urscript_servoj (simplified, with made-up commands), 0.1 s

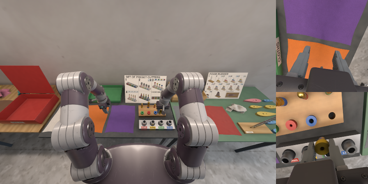R joints 0 26 28 102 -1 24 0, 426 -193 137, 1 -1 -100, 0 -100 1, 31. L joints 11 23 27 99 1 31 -102, 431 258 168, 0 -1 -100, -100 1 0, 52. Torso joints 783. Base. Head 0 48. Camera 22 0 838, 67 0 -74, 0 -100 0
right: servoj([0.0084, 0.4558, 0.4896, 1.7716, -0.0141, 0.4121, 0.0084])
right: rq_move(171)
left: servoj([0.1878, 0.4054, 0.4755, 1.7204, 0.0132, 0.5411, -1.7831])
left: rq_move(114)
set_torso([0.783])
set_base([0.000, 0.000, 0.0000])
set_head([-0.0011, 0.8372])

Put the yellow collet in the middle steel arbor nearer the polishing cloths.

right: servoj([-0.0418, 0.3962, 0.5082, 1.8396, -0.0074, 0.3897, 0.0513])
right: rq_move(255)
left: servoj([0.1881, 0.4049, 0.4757, 1.7209, 0.0139, 0.5401, -1.7840])
